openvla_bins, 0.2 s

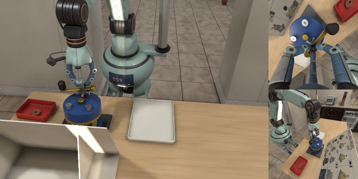R -181 -20 864, -1 82 57, -9 -57 82, 17, tips 0 -16 146, 15 8 147, -15 8 146. Base. Camera 661, 0 -82 -57

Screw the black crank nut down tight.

129 127 127 128 81 95 38 128 123 129 134 131 130 121 131 130 128 128 128
